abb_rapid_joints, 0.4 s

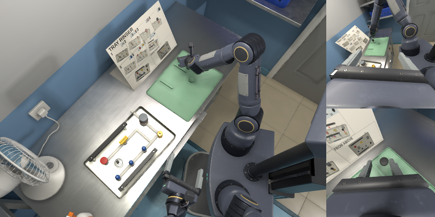R joints 16 20 -21 116 65 -28 130, 411 -548 106, 33 -65 -69, -89 -45 0, 52. L joints -16 -4 -18 111 48 85 52, 321 99 376, -9 -94 -34, -92 21 -34, 110. Torso joints 579. Camera 390 261 1217, 6 -39 -92, -98 -20 2
T_ROB_R: MoveAbsJ [16.5,19.8,-20.9,116.5,65.0,-28.1,130.1], vmax, fine, tool0;
T_ROB_R: g_MoveTo 51.9;
T_ROB_L: MoveAbsJ [-16.0,-4.3,-18.4,111.2,48.2,85.5,52.3], vmax, fine, tool0;
T_ROB_L: g_MoveTo 110.0;
Set_torso [578.8];

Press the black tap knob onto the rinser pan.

T_ROB_R: MoveAbsJ [20.6,24.7,-19.9,115.1,57.7,-29.1,139.7], vmax, fine, tool0;
T_ROB_L: MoveAbsJ [-15.9,-4.3,-18.5,111.3,48.2,85.5,52.3], vmax, fine, tool0;
